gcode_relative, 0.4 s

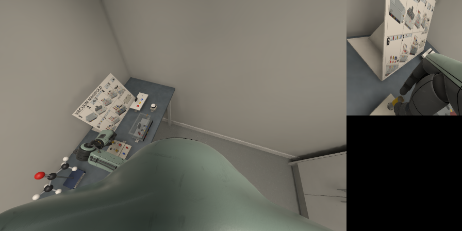R 336 479 944, 6 1 -100, 100 8 6, 8, tips 19 35 149, 21 73 151, 8 52 89, -14 49 79. Base. Camera 98 6 1749, 52 5 -86, 9 -100 0

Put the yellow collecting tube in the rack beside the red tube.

G91 G1 X0.0 Y0.0 Z0.0 A0.0 B0.0 C0.0 S0.0
M100 (thumb) 0.4 4.7 0.0
M100 (index) 1.1 -6.1 0.2
